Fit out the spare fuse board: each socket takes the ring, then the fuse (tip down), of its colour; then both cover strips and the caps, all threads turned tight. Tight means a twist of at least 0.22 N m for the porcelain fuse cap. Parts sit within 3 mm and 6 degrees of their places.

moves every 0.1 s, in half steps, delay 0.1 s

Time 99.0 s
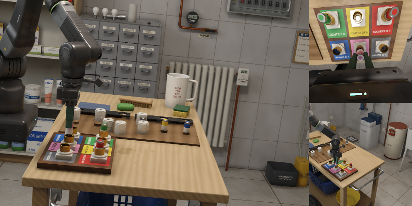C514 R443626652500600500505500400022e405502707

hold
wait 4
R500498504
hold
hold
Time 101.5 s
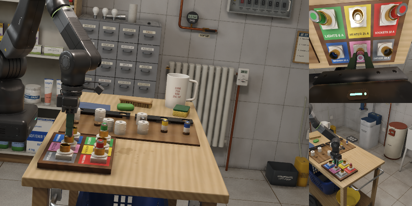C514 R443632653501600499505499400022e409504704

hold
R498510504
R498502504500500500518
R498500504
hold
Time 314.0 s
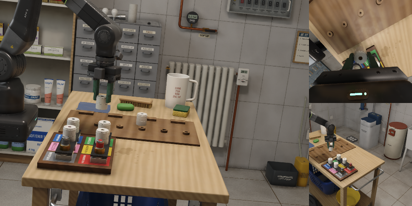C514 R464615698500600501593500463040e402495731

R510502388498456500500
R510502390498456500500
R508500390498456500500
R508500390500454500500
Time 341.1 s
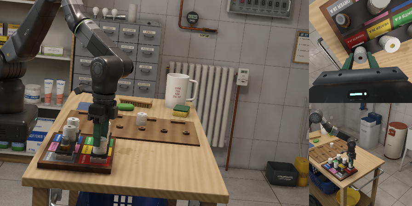C514 R470630631500600500533500594042e424519692

R498498502500512500500
R498498502500512500500
hold
hold
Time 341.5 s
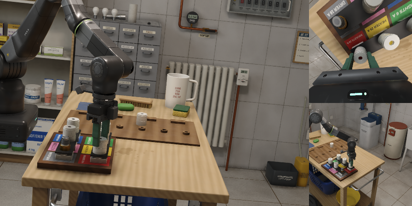C514 R470630631500600500540500591041e424519692

R498498502500504500510
R498498502500500500500
R498498502500474500500
R498498502500442500500
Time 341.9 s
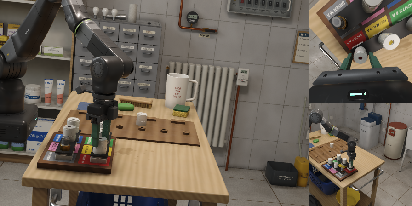C514 R470630631500600500539500592051e424519692

R500498502500416498500
R500498502500400498500
R498498502500394500500
R498498502500392500500
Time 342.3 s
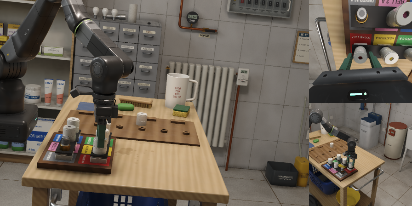C514 R470630631500600500476500597051e424519692

R498498502500392500500
R498498502500392500500
R498498502500392500500
R498498502500392500500
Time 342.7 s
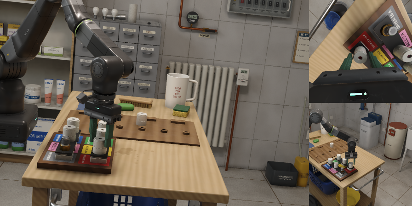C514 R470630631500600500414500551051e424519692

R498498502500392500500
R498498502500394500500
R498498502500406498500
R498498502500424498480
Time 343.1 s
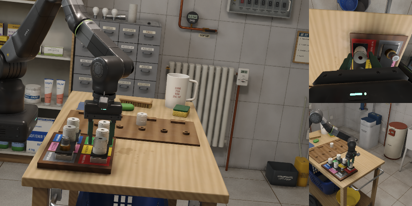C514 R470631631500600500403500475051e424519692

R498498502500456500500
R498498502498486500500
hold
R498498502500502500500
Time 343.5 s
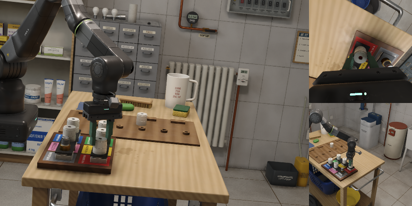C514 R470630631500600500413500451040e424519692

hold
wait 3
R498498502500532500500
R498498502500560500500
R498498502500560500500
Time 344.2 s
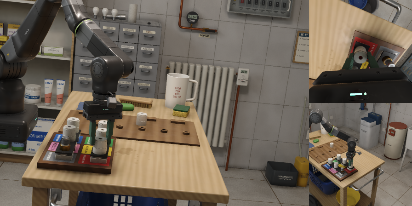C514 R470630631500600500407500463042e424519692

R498498502500544500500
R498498502500528500500
R498498502500516500500
R498498502500512500500
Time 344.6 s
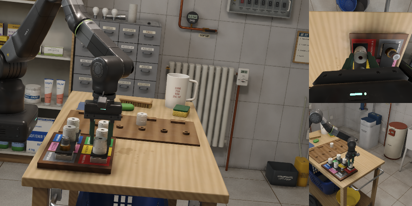C514 R470630631500600500401500489041e424519692

R498498502500510500500
R498498502500508500500
hold
hold
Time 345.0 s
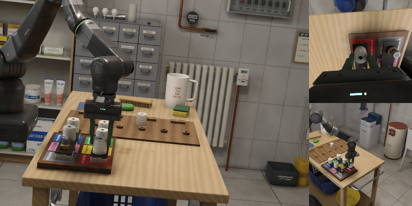C514 R470630631500600500400500495040e424519692

R498498502500532500500
R498498502500560500500
R498498500498558500500
R496498502498542500500
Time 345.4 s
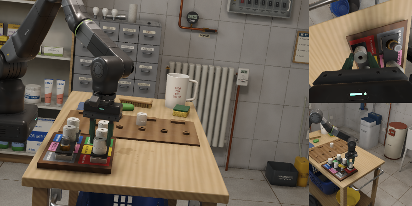C514 R470630631500600500402500520042e424519692

R496498502500526500500
R496498502500516500500
R496498502500512500500
R496498502500510500500
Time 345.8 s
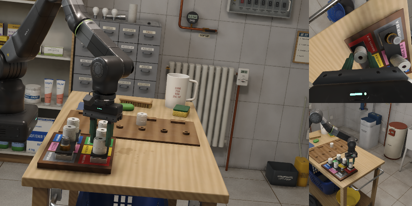C514 R470630631500600500407500536041e424519692

R496498502500508500500
hold
hold
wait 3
R496498502500506500500
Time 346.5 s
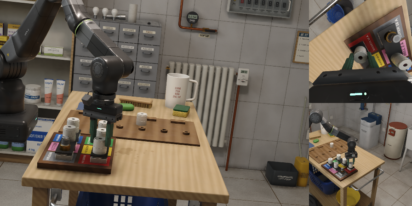C514 R470630631500600500408500540041e424519692

R496498502500512500500
R496498502500514500500
R496498502500512500500
hold
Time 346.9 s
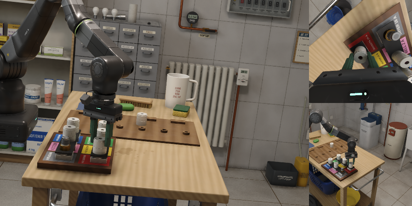C514 R470630631500600500411500546040e424519692

hold
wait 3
R496498502500506500500
R496498502500512500500
R496498502500514500500
